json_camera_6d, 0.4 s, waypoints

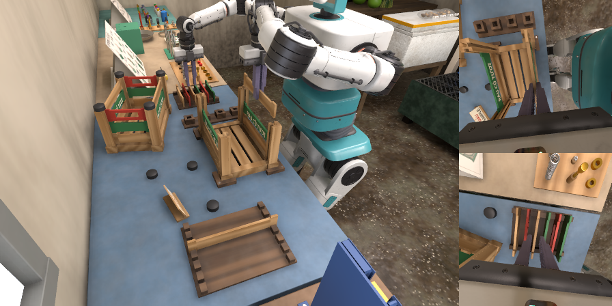R -182 -335 1317, 1 77 64, 94 -22 26, 20. L 99 -200 949, 1 77 64, 94 -22 25, 6. Base. Camera 667, -1 -77 -64
{"right": {"position": [-0.182, -0.335, 1.317], "rotation": [-0.336, -0.598, 0.728, 0.942, -0.219, 0.255], "gripper": 0.020}, "left": {"position": [0.099, -0.200, 0.949], "rotation": [-0.336, -0.596, 0.730, 0.942, -0.222, 0.252], "gripper": 0.006}, "base": [0.000, 0.000, 0.000]}

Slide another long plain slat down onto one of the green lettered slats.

{"right": {"position": [-0.182, -0.335, 1.317], "rotation": [-0.322, -0.602, 0.731, 0.947, -0.213, 0.242], "gripper": 0.020}, "left": {"position": [0.099, -0.196, 0.952], "rotation": [-0.340, -0.596, 0.727, 0.940, -0.225, 0.256], "gripper": 0.000}, "base": [0.000, 0.000, 0.000]}
